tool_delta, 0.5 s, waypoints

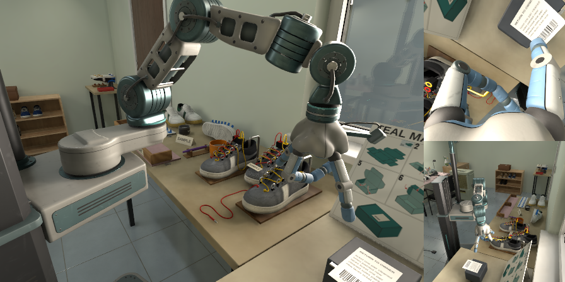R 218 280 464, 4 100 8, -93 6 -36, 0, tips 0 -7 128, 100 0 155, 0 8 128, -110 0 150. Base. Camera 456, 0 35 94, 100 0 0

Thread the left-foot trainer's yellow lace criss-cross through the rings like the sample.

R577559488494507510500t500507493i502500499m500489489r500500499 B500500500
